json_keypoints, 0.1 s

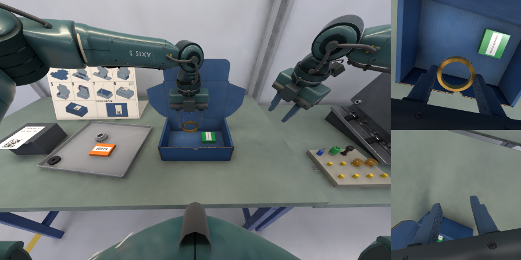R 465 -271 172, 25 -1 -97, -84 -50 -21, 43. L 466 18 124, 0 0 -100, 2 -100 0, 55. Base. Head 0 41. Camera 113 0 406, 75 0 -66, 0 -100 0
{"right": {"points": [435.5, -269.1, 287.8, 492.0, -254.7, 178.2, 438.8, -286.4, 165.0]}, "left": {"points": [466.7, 17.6, 244.3, 467.1, -19.4, 124.2, 465.7, 55.7, 124.5]}, "base": [0.0, 0.0, 0.000], "head": [-0.001, 0.720]}

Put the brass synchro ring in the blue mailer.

{"right": {"points": [435.5, -269.3, 288.2, 492.0, -254.8, 178.6, 438.8, -286.5, 165.3]}, "left": {"points": [457.5, -34.6, 238.5, 458.5, -70.0, 118.7, 458.1, -0.6, 118.3]}, "base": [0.0, -0.2, 0.000], "head": [-0.003, 0.720]}
